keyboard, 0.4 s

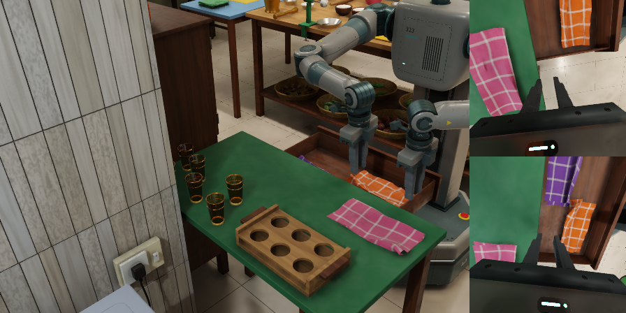R 344 840 1268, 7 100 6, 76 -9 64, 30. L 471 840 1115, 6 100 6, 76 -9 64, 31. Base. Camera 1648, -3 52 85, 100 7 0

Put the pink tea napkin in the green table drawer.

R> a14 r2 s73 k3 j3 L> a15 r2 s74 k3 j4
